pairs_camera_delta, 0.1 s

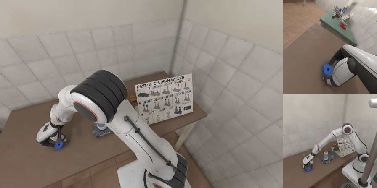R -507 305 702, 0 70 72, -98 15 -15, 27, tips 21 33 177, 21 101 178, 9 61 106, -14 57 94, -31 55 85. Base. Camera 737, 0 -70 -71

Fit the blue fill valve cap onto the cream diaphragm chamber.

position x=+0 y=+0 z=+0 grip=-16 thumb thumb_x=+1 thumb_y=+6 thumb_z=-2 index index_x=+1 index_y=-6 index_z=-2 middle middle_x=+0 middle_y=+0 middle_z=-2 ring ring_x=+0 ring_y=+0 ring_z=-3 little little_x=+1 little_y=+0 little_z=-2 | base forward=+0 left=+0 turn_left=+0.0
